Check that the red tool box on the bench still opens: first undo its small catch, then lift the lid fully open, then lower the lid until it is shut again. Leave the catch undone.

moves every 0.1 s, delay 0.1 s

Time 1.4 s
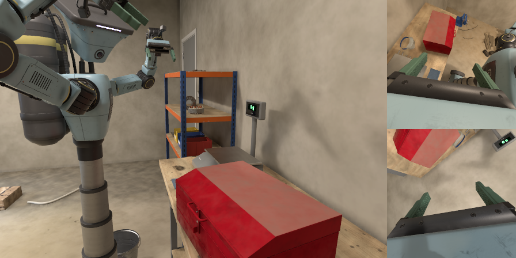C512 R468463422576562517501472596110e397485372 L465477544527564428407497463110e427500625

hold
R508503500501499500500
R520508499502496500492
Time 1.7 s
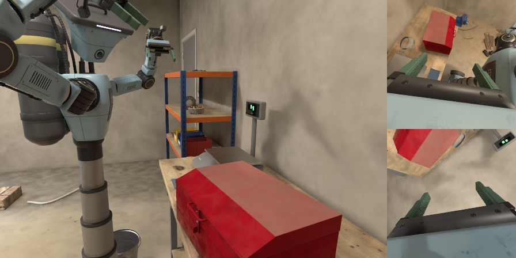C512 R468463422576562518500472596110e397485372 L465477544527564428407497463110e427500625

R532513498500492500500
R541517498497489499493
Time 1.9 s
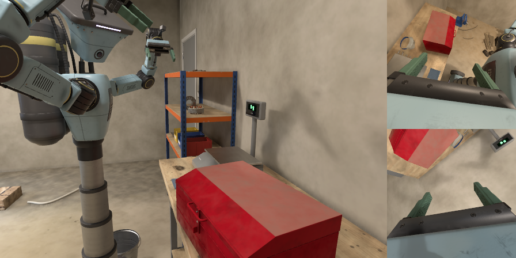C512 R473465422576562522496471596102e400487371 L465476545527564428407497463110e427500625

R544519498495486497500
R542519498493485496493
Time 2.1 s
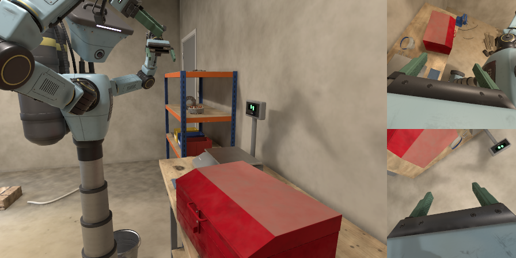C512 R483469421574562527487474596095e407490370 L465477544527564428407497463110e427500625

R541519497492484495500
R540521497491484494492
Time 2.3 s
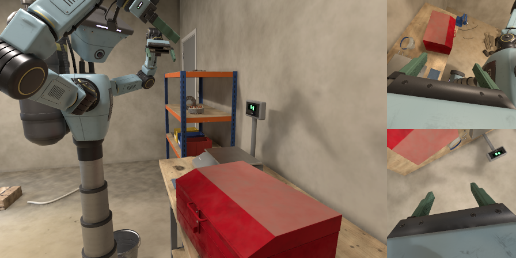C512 R492473421572561532475480595088e414494369 L465477544527564428407497463110e427500625

R539522498492484494500
R538523498492484494493
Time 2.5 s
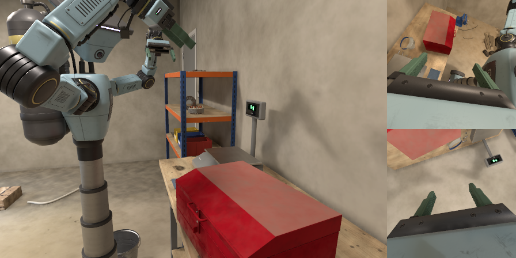C512 R500478420570561537463487592080e420498369 L465477544527564428407497463110e427500625

R536525498492484493500
R535527498493484492492
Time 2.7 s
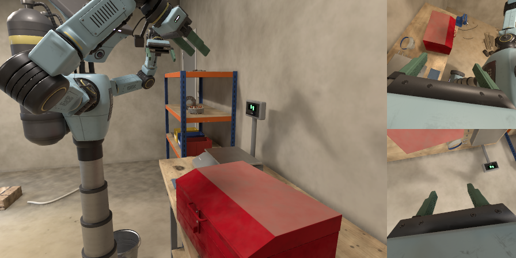C512 R509483419568560542451494587073e424501369 L465477544527564428407497463110e427500625

R533530497493484491500e523530504
R529534497493484491493e528542509
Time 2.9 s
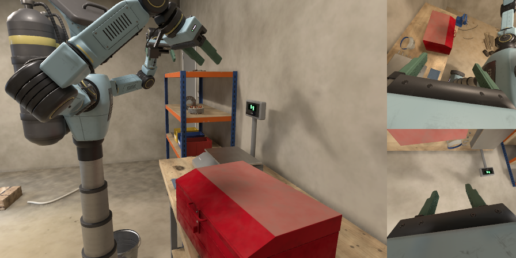C512 R516489419566558547441502581065e428505370 L465477544527564428407497463110e427500625

R523539497493485491500e526550511
R517543496492486490492e519553513
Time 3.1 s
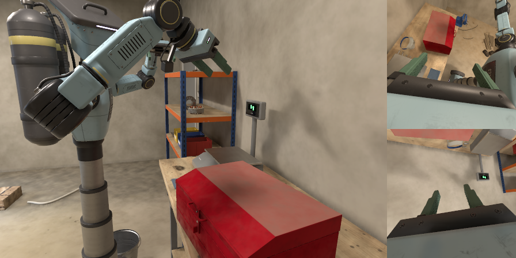C512 R522497418564557552432510572058e434514371 L465477544527564428407497463110e427500625

R507548495491488489500
R498552494490489488493
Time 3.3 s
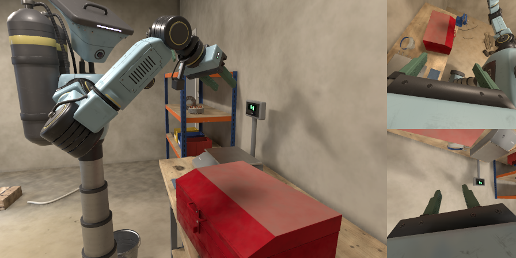C512 R525506417563555555426520564050e438526374 L465477544526564428407497463110e427500625

R490553493488491488500
R484552493487494488492
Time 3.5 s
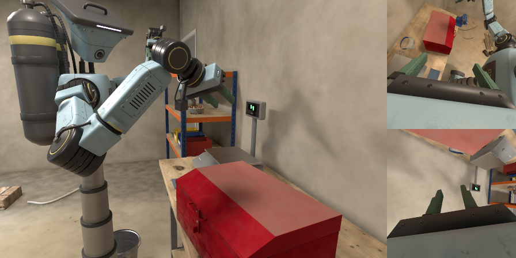C512 R524518416563553556424531556043e438539377 L465477544526564428407497463110e427500625

R480551492486496488500
R477549491485496488493
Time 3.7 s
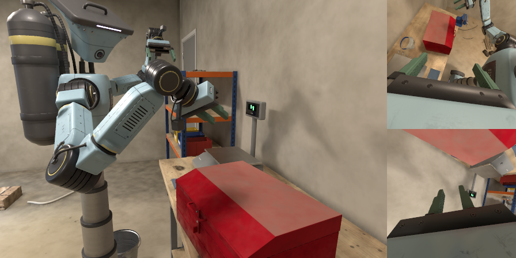C512 R520529414566553553425544550035e433551381 L465477544526564428407497463110e427500625

R477548491485497489500
R477548491484498489492
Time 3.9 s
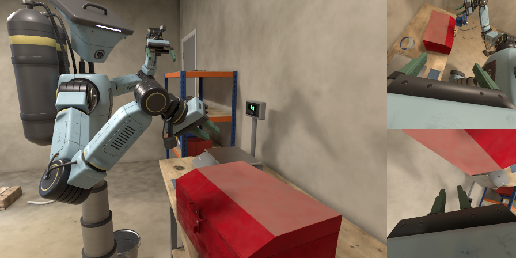C512 R515540412570552549428556542028e425561385 L465477544526564428407497463110e427500625

R477547491484499490500
R477546491484499490496e455529527
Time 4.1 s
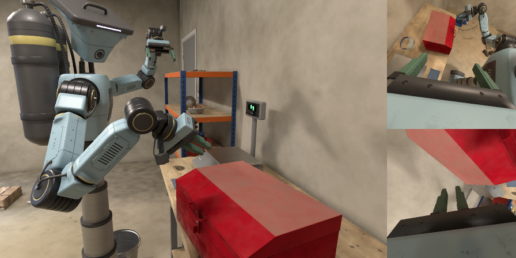C512 R510550410573552544433566534020e416569389 L465477544526564428407497463110e427500625

R477546490483499491500e455525530
R478546489483500491500
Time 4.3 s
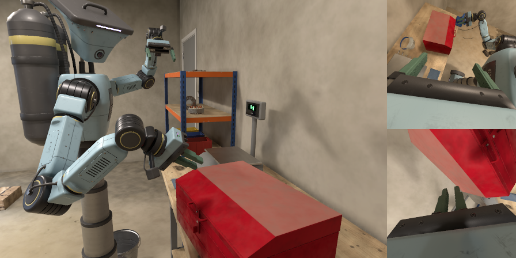C512 R506560408577551538438574526016e406576395 L465477544526564428407497463110e427500625

R479545489482500492500
R479545489482500493500
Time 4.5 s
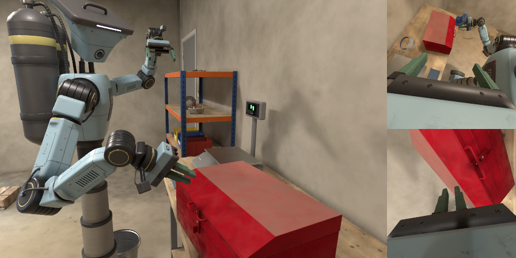C512 R501570406580550531443581516016e396580402 L465477544526564428407497463110e427500625

R480545489482500493500
R481546488482501493500
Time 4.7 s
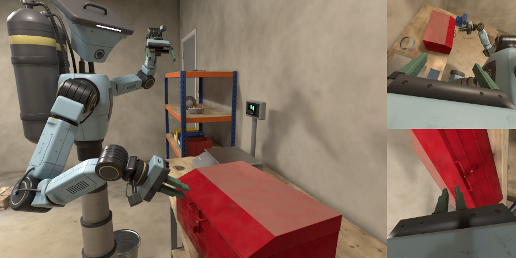C512 R496580404583550524448585504016e387582408 L465477544526564428407497463110e427500625

R483544488483501495500
R484540489484502496500e477501526
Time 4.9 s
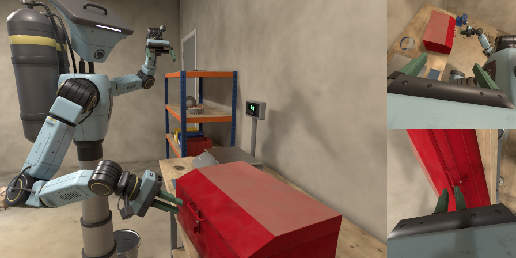C512 R492590401586548517452588493016e379583415 L465477544527564428407497463110e427500625

R487535490487503497500e484502523
R490528493492503498500e489501518
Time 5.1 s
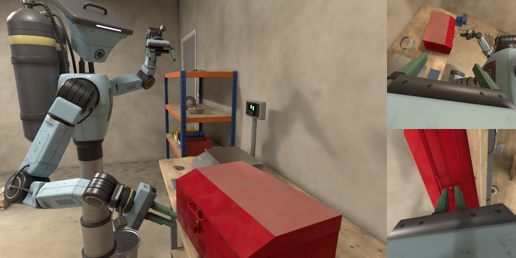C512 R489598399587547510454588484016e373583420 L465477544527564428407497463110e427500625

R494518495496502500500
R497508498
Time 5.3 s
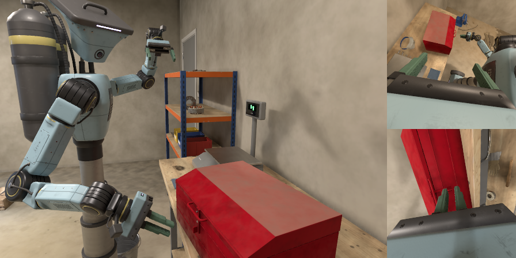C512 R487603397588547506455587481016e371583424 L465476544527564428407497463110e427500625

hold
hold
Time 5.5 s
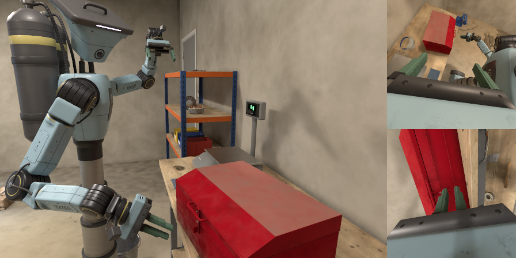C512 R487604397588547506455587481016e370583425 L465477544527564428407497463110e427500625

R502500500
R510505503
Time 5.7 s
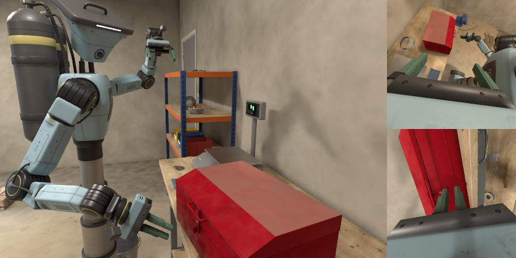C512 R487604397588547506454587481016e370583425 L465477544527564428407497463110e427500625

R518511506
R522513507
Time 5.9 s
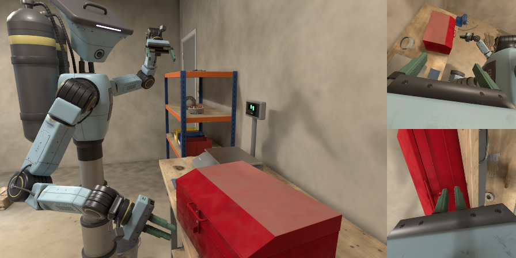C512 R490606398588547506454587481016e372584425 L465476544527564428407497463110e427500625

R523514506
R521513506
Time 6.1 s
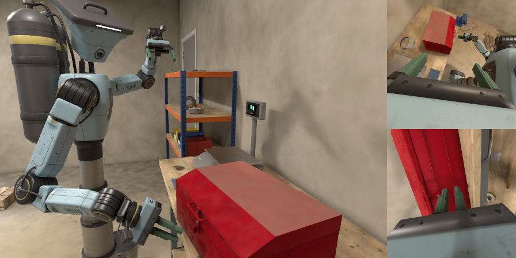C512 R495609399588547506455587481016e376586425 L465477544527564428407497463110e427500625

R518511505
R516509503
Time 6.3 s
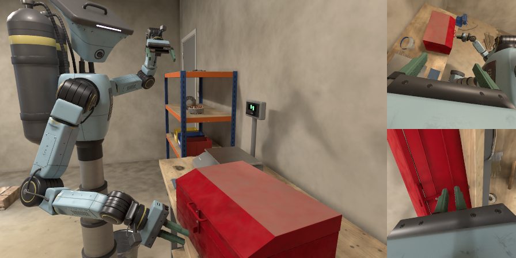C512 R499612400588547506454587481016e380588426 L465477544527564428407497463110e427500625

R513508502
R510506503e511505505
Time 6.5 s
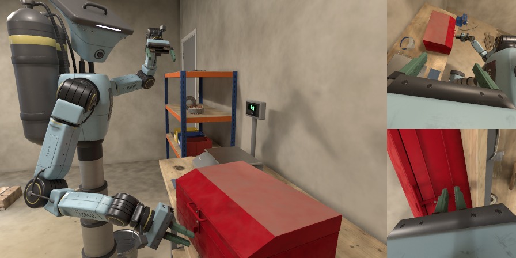C512 R503613401588547506455587481016e384589426 L465477544527564428407497463110e427500625

R507505507
R497504521
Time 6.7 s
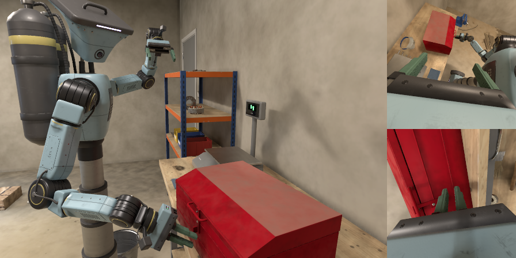C512 R505615402588547506455587481016e386590427 L465477544527564428407497463110e427500625

R489502531
R490495523
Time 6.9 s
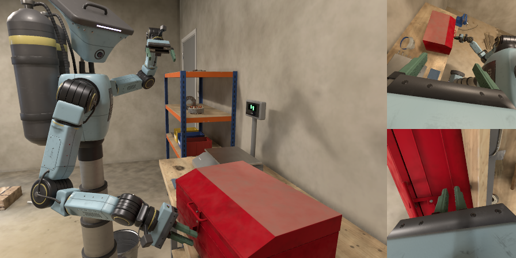C512 R504616407588547505454587481016e386590430 L466477544526564428407497463110e427500625

R498487506
R502487497
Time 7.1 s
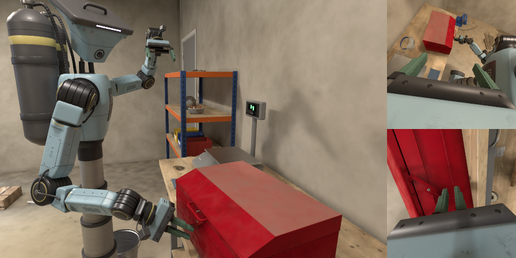C512 R501614411588548506454587481015e383590434 L465477545527564428407497463110e427500625

R503489496
R503490497
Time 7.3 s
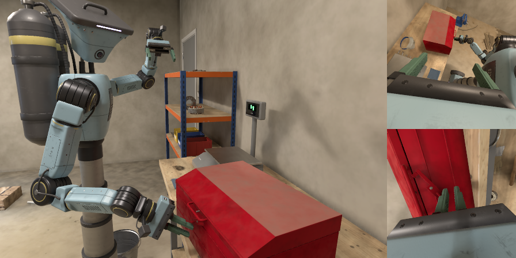C512 R501612410588548506454587481016e383590434 L465477544527564428407497463110e427500625

R501495500
R501496500
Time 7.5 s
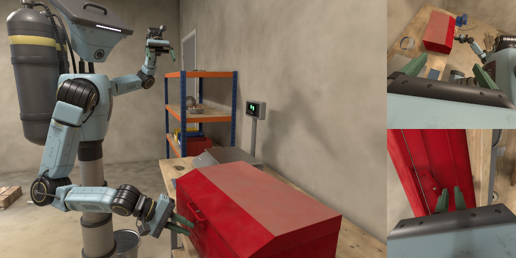C512 R502611410588548506454587481015e383590434 L465476544527564428407497463110e427500625

hold
hold
R490495499501499497500e489496500
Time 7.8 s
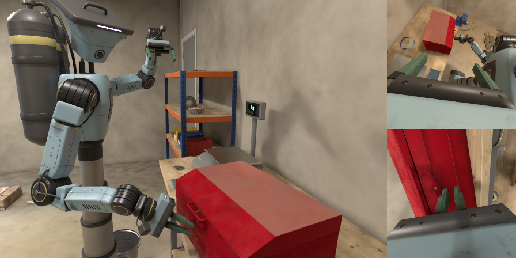C512 R502611410588548506454587481015e383590434 L465477544527564428407497463110e427500625

R480491499503498496505
R476481500504496495500
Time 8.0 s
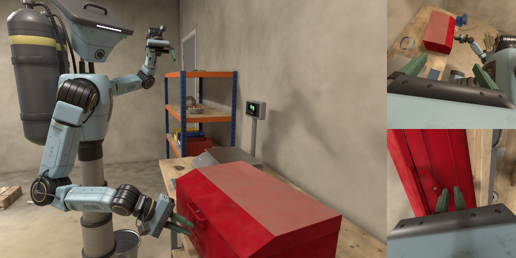C512 R501611410588547506455587481015e382590434 L466477544526564428407497463110e427500625

R481471502505495493500
R492469502506495493500
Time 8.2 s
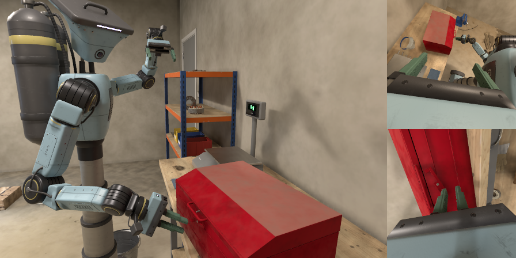C512 R496607410590543510459589482020e376587431 L465477544526564428407497463110e427500625

R505470502506494494500
R513479504504495495500
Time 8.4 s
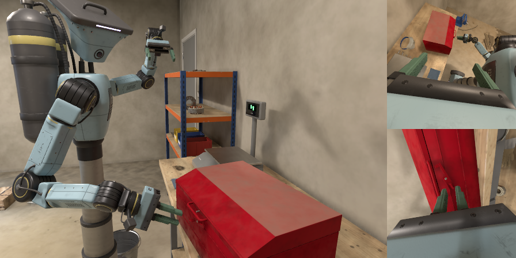C512 R493600411591538515464592484020e373585428 L465476545527564428407497463110e427500625

R517488505503497496500
R517497505
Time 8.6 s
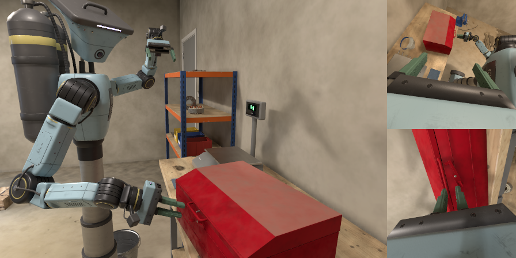C512 R496595411592534520468594486020e374585424 L465477544527564428407497463110e427500625

R515503504e516507502
R512505503e513506503
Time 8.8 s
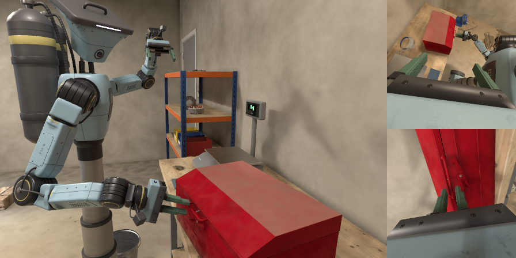C512 R500594412592532521470595487020e378586424 L465477544527564428407497463110e427500625

R510504502e510504502
hold
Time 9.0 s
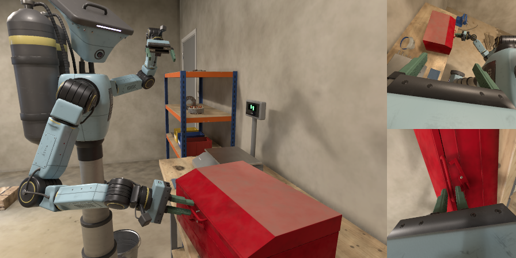C512 R502595413592532521470595487020e381587424 L465477544527564428407497463110e427500625

hold
R500501500
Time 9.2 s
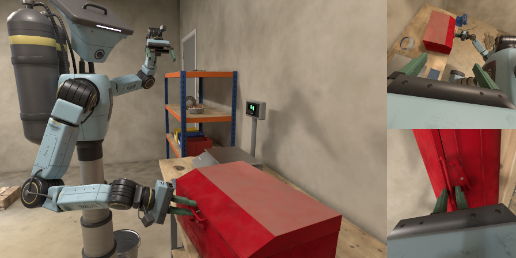C512 R504595413592532521470595487020e382588424 L465476544527564428407497463110e427500625

R500501500500500500480
R500500500
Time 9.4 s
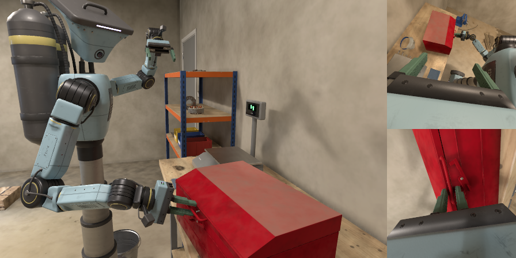C512 R504595413592532521470595487020e382588424 L465477544527564428407497463110e427500625

hold
hold
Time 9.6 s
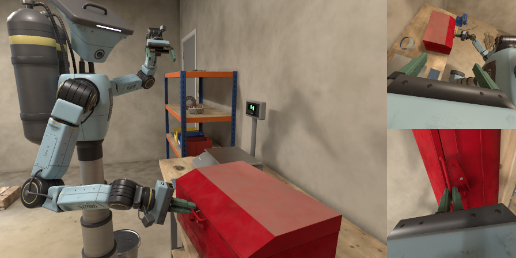C512 R504595413592532521470595487007e382588424 L465477544527564428407497463110e427500625

hold
hold
R500489500500500501500
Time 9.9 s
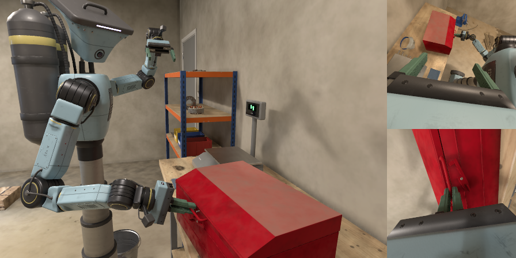C512 R504595413592532521470595487007e382588424 L465477544527564428407497463110e427500625

R501477501499500502500
R504463502499500503500
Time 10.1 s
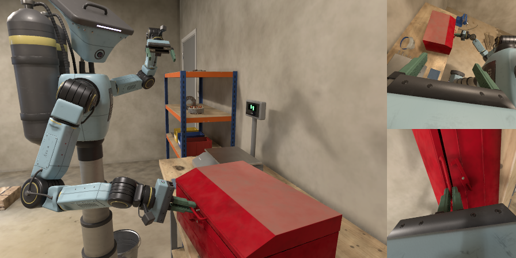C512 R504593413592534521469594486007e382588424 L466477544526564428407497463110e427500625

R507455503499500504500
R512448505498500504500e533500481
